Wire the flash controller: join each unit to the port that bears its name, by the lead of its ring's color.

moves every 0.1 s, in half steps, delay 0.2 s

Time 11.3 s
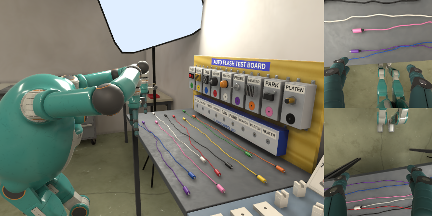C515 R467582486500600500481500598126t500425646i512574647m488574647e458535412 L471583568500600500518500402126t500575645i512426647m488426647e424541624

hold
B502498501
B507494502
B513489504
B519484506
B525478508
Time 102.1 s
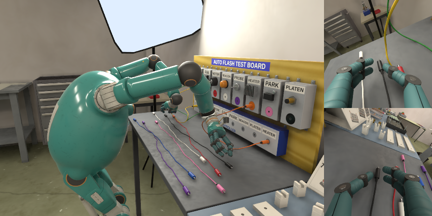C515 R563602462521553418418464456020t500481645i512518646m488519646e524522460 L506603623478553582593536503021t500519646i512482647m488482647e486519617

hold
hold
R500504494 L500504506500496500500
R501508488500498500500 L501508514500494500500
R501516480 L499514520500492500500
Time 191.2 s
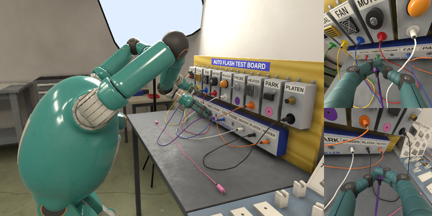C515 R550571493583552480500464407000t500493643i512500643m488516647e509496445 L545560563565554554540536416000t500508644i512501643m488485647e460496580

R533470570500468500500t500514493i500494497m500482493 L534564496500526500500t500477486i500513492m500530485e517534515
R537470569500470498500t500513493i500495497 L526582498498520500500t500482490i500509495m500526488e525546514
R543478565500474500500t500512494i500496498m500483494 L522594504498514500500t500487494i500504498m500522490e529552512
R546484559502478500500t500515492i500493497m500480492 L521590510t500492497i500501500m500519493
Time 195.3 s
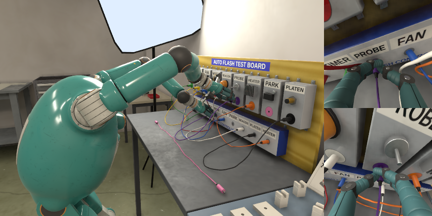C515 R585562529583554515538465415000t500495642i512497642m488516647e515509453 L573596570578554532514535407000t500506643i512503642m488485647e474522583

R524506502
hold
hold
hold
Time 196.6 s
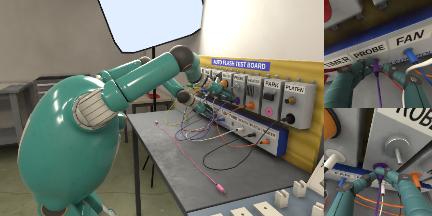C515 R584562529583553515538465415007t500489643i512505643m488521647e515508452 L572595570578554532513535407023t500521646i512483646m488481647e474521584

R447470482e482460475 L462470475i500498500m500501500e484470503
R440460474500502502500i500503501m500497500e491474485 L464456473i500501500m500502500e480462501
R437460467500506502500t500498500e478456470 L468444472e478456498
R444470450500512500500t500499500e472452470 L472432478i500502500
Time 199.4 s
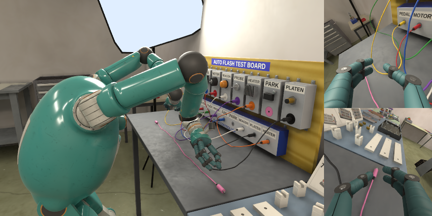C515 R542598425531552421424464447021t500481645i512518647m488519647e520513419 L511586575496553585592536482022t500520646i512481647m488481647e476508570

R504514496 L440538527500468500500
R502506498 L452538524500474500500
L464538523500480502500
L477534520500488502500
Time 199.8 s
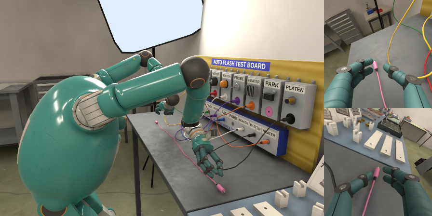C515 R543602423530552420423464447021t500481645i512518647m488519647e522516419 L497594581476553581593535505022t500520646i512481647m488481647e475513576

L487528515
L495520508
L498512506
L500506502
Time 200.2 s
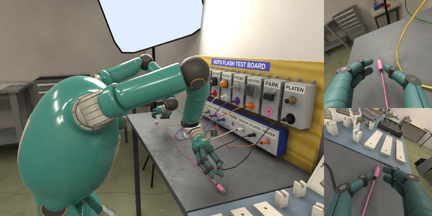C515 R543602423530553420423464447021t500481645i512518647m488519647e522517419 L492601585469552579592536512022t500520646i512481647m488481647e475518579

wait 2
L500500500
hold
R504502494502504500500 L498504506500498498500
R507506487502508500500 L495508512
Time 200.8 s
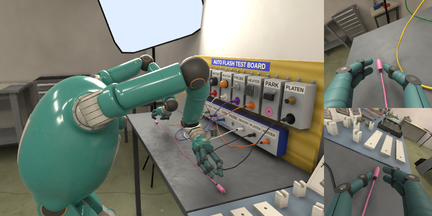C515 R543602423530553420423464447021t500481645i512518647m488519647e522517419 L492602585470553579593536512022t500520646i512481647m488481647e476519580

R509514481500514500500 L493514521
R510520479500516500500 L492520523
R509524483500510500500 L495524516
R505524492500504498500 L497526508
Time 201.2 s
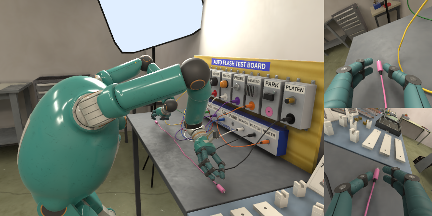C515 R544604421525553419420464452021t500481645i512518647m488519647e522518418 L491604588469553579593535512022t500520646i512481647m488481647e475519581

R502520498 L500520502
R500512500 L500512500
R500506500
hold
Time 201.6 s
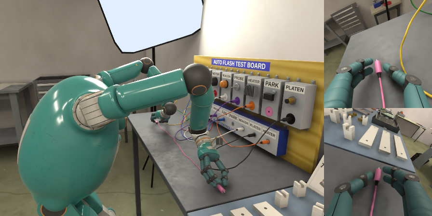C515 R545609419522553418417465456021t500481645i512518647m488519647e524522418 L490609590469553579593535512022t500520646i512481647m488481647e475523582

hold
hold
R500502500500500502500t500504500i500495500m500494499 L500504500t500494500i500506500m500505500
R500504500 L500506500
R500506500t500504500i500495500 L498508500498498500500t500494500i500506500m500505500
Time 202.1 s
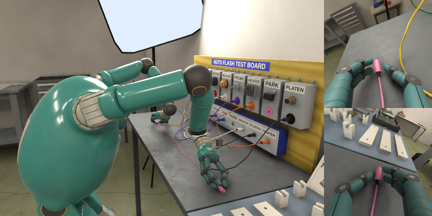C515 R545609419522553418418465456021t500481645i512518647m488519647e524522418 L490610590469553579593535512022t500520646i512481647m488482647e476523582

R500508500t500504500i500495500m500495500 L498508500t500495500i500506500m500505500
R498510500t500504501i500495500m500496500 L498508500t500495500i500506500m500505500
R498510500t500501501i500495500m500501500 L498510500t500501500i500506499m500501499
Rt500497501i500495500 Li500507499
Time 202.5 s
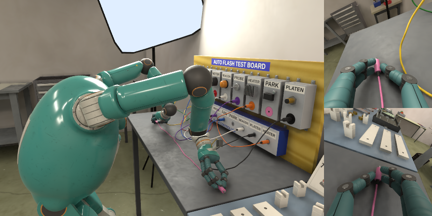C515 R546610419522553418418465456009t500487645i512512647m488514647e524523418 L490611590469553579593535513008t500512645i512488647m488486647e476524582

Ri500495500 Lt500494498i500505498m500508497
Rt500504499i500496498m500494498 Lt500482491i500513493m500518493
Rt500516493i500488494m500484494 L498508500t500472484i500519488m500527488
Rt500526485i500481489m500476489 Lt500472482i500519489m500529486
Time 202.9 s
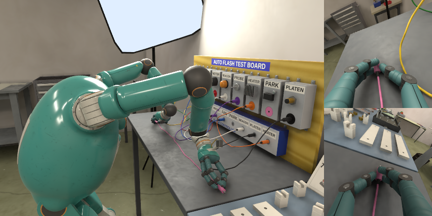C515 R546610419522552418417465456006t500488644i512507647m488515647e524523419 L490611590469553579593535513003t500510645i512495646m488485647e476524582

Rt500527483i500481489m500472487 Lt500474483i500515491m500530485
R498506498502502502500m500472486 Lt500475484i500513492m500529486
Rt500524485m500471486
hold
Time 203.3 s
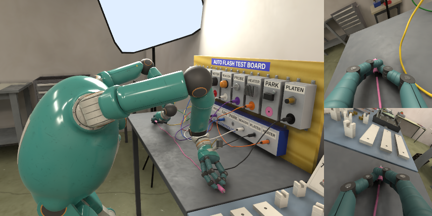C515 R546610419522553418418464456000t500493643i512498642m488515647e524523419 L490611590469553579593536513000t500506643i512503642m488485647e476524582

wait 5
R496504498 L498504500
R496500498 L498500500
R498490500 L498492498500500500500m500531485
R498480502 L500480498
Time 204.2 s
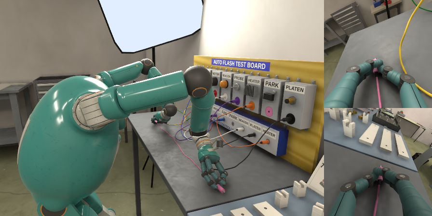C515 R546610419521553418418464456000t500493643i512497642m488515647e524523418 L490611590469553579593536513000t500506643i512503642m488485647e476524582

R498470506t500519490i500491495m500474488 L502468494t500480489i500509495m500528487
R497466508t500513494i500495498m500479491 L503466492t500486493i500504498m500523490
R497472508t500508497i500499500m500483493 L503474492t500492497i500500501m500519493
R498482506i500499500 L502482494
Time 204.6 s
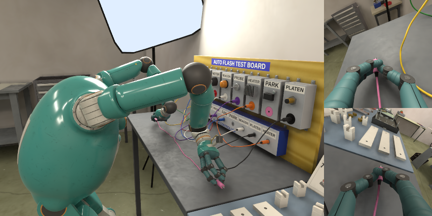C515 R545605420521553418418464456000t500493643i512498642m488515647e523521417 L490606589469553579593536513000t500507643i512502642m488485647e475521583

R500492504i500499499m500484494 L502490496i500501499m500518493
R500498502
Lt500489495
hold
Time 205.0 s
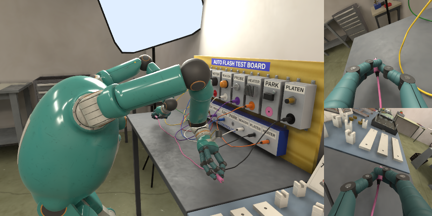C515 R545602421521553418418464456000t500492644i512499643m488515647e522518417 L491602588469553579593536513000t500508645i512501643m488485647e474519582

hold
hold
L500502500
hold
L500502500
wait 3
R502498504500496500500 L502494498500504500500
R505494508500494500500 L506486494500508500500
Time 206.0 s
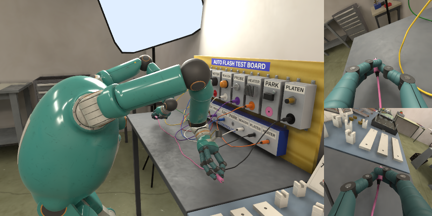C515 R545602421521553418418464456000t500492644i512499643m488515647e522518417 L491603588469553579593536513000t500508645i512501643m488485647e474519582

R507488514500490500500e495484510 L511476485500512500500e499476488
R511484519500484500500 L516468477500518500500e499472482
R516476525500478500500 L528462466500526500500e500466474
R520472531500472500500t500510496i500497499m500483493 L537460455500532500500e504468468
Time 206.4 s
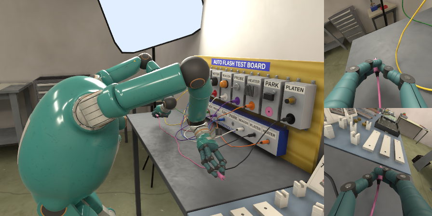C515 R546600423526553420421464451000t500492644i512499643m488515647e522516418 L493599586475553581593536506000t500508645i512501643m488485647e474516581

R522472532500470500500 L546466444500534500500
R523470534500468500500 L550472440498536500500
R523470534500468500500 L552476440498536502500
R523468534500468498500 L554476438500536500500
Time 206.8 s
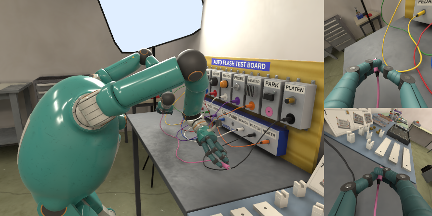C515 R551594430542553427432464435000t500492644i512499643m488515647e520511419 L502591575495553584592535483000t500508645i512501643m488485647e475510574

R525470534500468498500 L556476438500536500500
R525470534500466500500 L554478438500536500500
R522470532500466500500e488486477 L554478438500538500500
R522470532500466500500e494498466 L554478438500538500500e499482466
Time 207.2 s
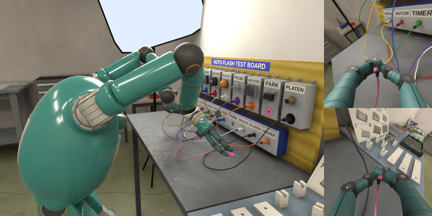C515 R557587438559553439450465421000t500492644i512499643m488515647e517507419 L514586562517554582584536459000t500508645i512501643m488485647e477507566

R524468532500466500500e492498467 L552478438500538500500
R524468532500466500500e489496465 L554476438498538500500
R525470534500466498500e493506460 L554478440498536500500
R524470532500468498500 L554478442500536500500
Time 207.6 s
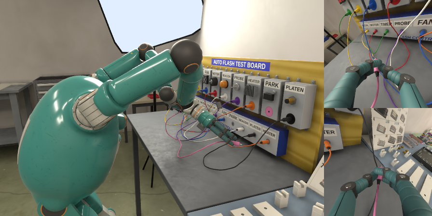C515 R562580446573553456472464411000t500492644i512499643m488515647e515505412 L526581548540554574568536437000t500508645i512501643m488485647e477503558

R524470530500468500500 L554480442500536500500
R524470532500466500500 L550488444498536500500
R524470532500466500500 L542504451498536498500
R524470532500466500500 L537522459500536500500
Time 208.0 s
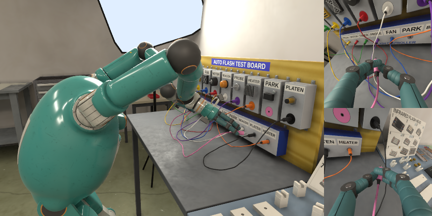C515 R568574453582552475495464407000t500492644i512499643m488515647e513504405 L539576534558555560549536420000t500508645i512501643m488485647e477502555

R526470532500468500500e491514463 L534544471500534500500t500490495m500518492
R526470532500468500500 L533556482500532500500
R526472532500468500500 L541560491500526500500t500488494i500503498m500520491
R527468534502470498500 L552554498498520500500t500490496i500502499m500518492e518538503
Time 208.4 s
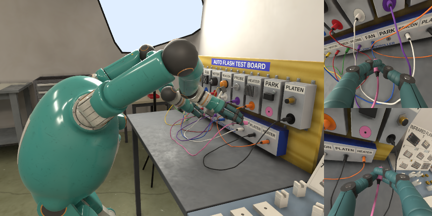C515 R573567461585552496518464409000t500491644i512499643m488515647e510505397 L547583526572555543527536410000t500508645i512501643m488485647e479505555

R532474532502474498500 L565542505498512500500t500488494i500503498m500520491
R540482529500478500500 L575526509500506500500t500485492i500505497m500522489
R548492529500482500500 L577516510t500479488i500508496m500522490
R554500526500488500500e514502523 L571510511t500477486i500510495m500524489
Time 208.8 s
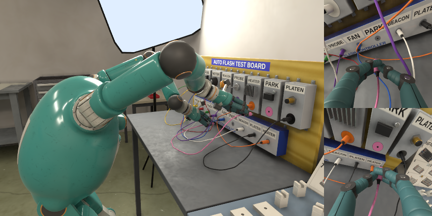C515 R580561469584552515537464414000t500491644i512499643m488515647e508506393 L560593525576555533515535408000t500508645i512501642m488486647e483513556

R552508522500494500500e516500531 L561504512t500474484i500512493m500527487
R547510517 L549502510t500472482i500513492m500529485
R537508511 L537500509t500475484i500511494m500528487
R525504508 L525502506t500480488i500507496m500524489
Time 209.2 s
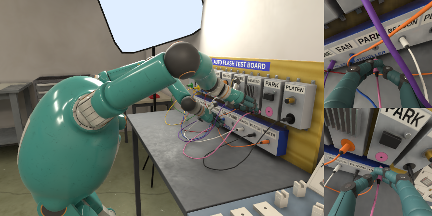C515 R591561474583552521544464418000t500491644i512499643m488515647e511507398 L575595528576555533514536408000t500507644i512503642m488485648e487521553

R512500503 L514500503t500486493i500502499m500519492
R506502502 L508500501t500489495i500501500m500517494
Li500501500
Lm500517493
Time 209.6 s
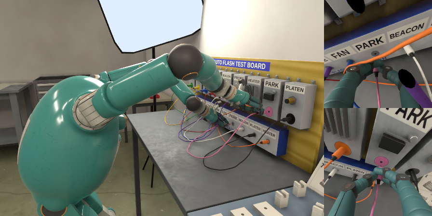C515 R596562476583552521543464417000t500491644i512499643m488515647e513508401 L580596529576555533514535408000t500507644i512502642m488484648e488524553

R500500500
hold
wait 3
R504500502500498500500 L506502502498498500500
R508498501 L510502501498496500500
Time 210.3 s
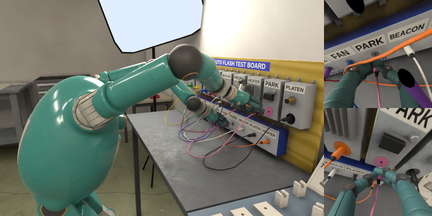C515 R596562476583552521543464417000t500491644i512499643m488515647e513508401 L580596529577555533514535408000t500507644i512501643m488484648e488524552

R510500503500498500500 L510502501500496502500
R510500503 L510500501500496502500
R510500501 L508500501500498500500
R508498501 L508500503
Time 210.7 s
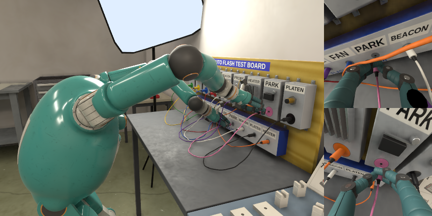C515 R598562476583552522544464418000t500491644i512499643m488515647e514508402 L582596529575556535517535408000t500507644i512501643m488484648e488525551

R510500503 L510500505
R512502505 L513500507
R510502503 L513500507t500486493i500504498m500519493
R512500503t500514493i500494497m500480491 L515500509t500483491i500506497m500521492
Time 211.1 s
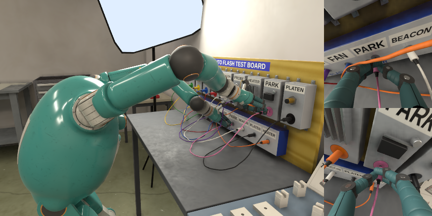C515 R600562477583552522544464418000t500491644i512499643m488515647e514509403 L583596530575556535517535408000t500507644i512501643m488485648e489526551

R514502503t500517491i500492495m500478490 L517502509t500480489i500509496m500524490
R516502503t500520489i500490494m500475488 L517502511t500478486i500510494m500526488
R520504505t500522487i500489493m500473487 L523502512t500475484i500512493m500529486
R525504506t500525485i500487492m500471485 L527502516t500473482i500514491m500531485
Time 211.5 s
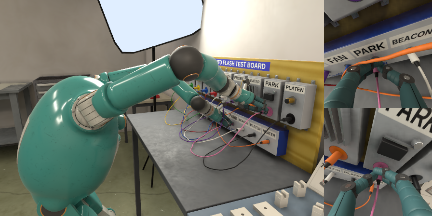C515 R601562477583552522545464418000t500492644i512498643m488514647e515509404 L584596530575556535517535408000t500506644i512502642m488484648e489527550

R525506506t500526484i500486491m500470484 L527504516i500513492
R522504504t500525485i500487492 L525502516
hold
Rt500527482m500472487
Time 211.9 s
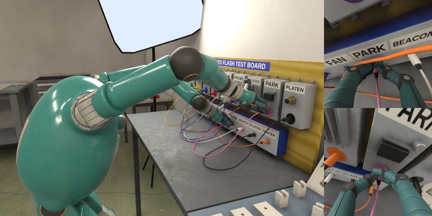C515 R602562478582552522545464418000t500493643i512496642m488514646e516510405 L586596530575557535517535408000t500505643i512504641m488484648e489529550

hold
hold
R512502501t500514493i500494497m500485495 L513502509t500478486i500509494m500528487
R502500500500500500500t500499500i500499500m500499500 L502500504500500498500t500494496i500494501m500513494
R502500500t500498500i500501500m500501500 L502500502t500514501i500479504m500496498
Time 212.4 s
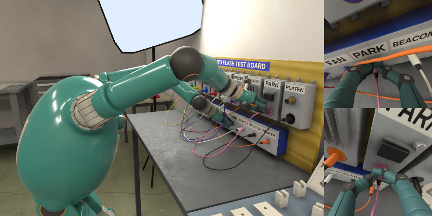C515 R602562478582552522544464418000t500493643i512496642m488515647e516510406 L586596530575557535517535408000t500505643i512504641m488484648e489529550

Rt500498500i500503500m500502500 L502500502500502500500t500521503i500473505m500489499
R500500500t500497500i500504500m500503500 L498500500t500524503i500475505m500488500
R496498498t500492501i500514502m500507500 L492500497t500515502i500485502m500490500
R488496495t500485501i500520503m500515499 L479496493t500505500m500496500
